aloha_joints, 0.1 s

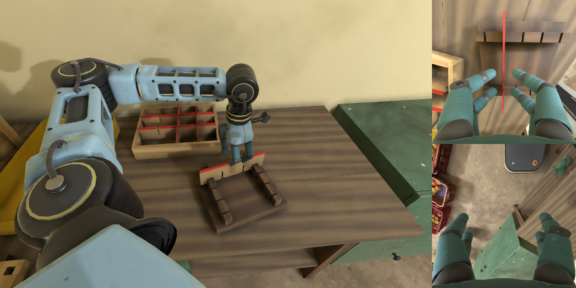R joints 142 51 -118 106 -57 97 139, 416 -225 1122, 0 0 -100, 0 100 0, 112, tips 19 -66 131, 19 66 131, -19 66 131, -19 -66 131. L joints 95 79 -96 119 -90 88 -69, 403 324 925, 0 0 -100, -33 -94 0, 25, tips 19 21 131, 19 -21 131, -19 -21 131, -19 20 131. Torso joints 662. Head 49 45. Camera 106 62 1364, 46 53 -71, 75 -66 0
[1.658, 1.376, -1.676, 2.083, -1.567, 1.541, -1.202, 0.23, 0.019, 0.021, 0.131, 0.019, -0.021, 0.131, -0.019, -0.021, 0.131, -0.019, 0.020, 0.131, 2.479, 0.898, -2.051, 1.847, -0.990, 1.690, 2.419, 1.00, 0.019, -0.066, 0.131, 0.019, 0.066, 0.131, -0.019, 0.066, 0.131, -0.019, -0.066, 0.131, 0.662, 0.855, 0.785]

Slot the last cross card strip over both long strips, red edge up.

[1.644, 1.377, -1.686, 2.082, -1.580, 1.523, -1.212, 0.17, 0.019, 0.015, 0.131, 0.019, -0.016, 0.131, -0.019, -0.015, 0.131, -0.019, 0.015, 0.131, 2.479, 0.898, -2.051, 1.847, -0.990, 1.690, 2.419, 1.00, 0.019, -0.066, 0.131, 0.019, 0.066, 0.131, -0.019, 0.066, 0.131, -0.019, -0.066, 0.131, 0.662, 0.854, 0.785]
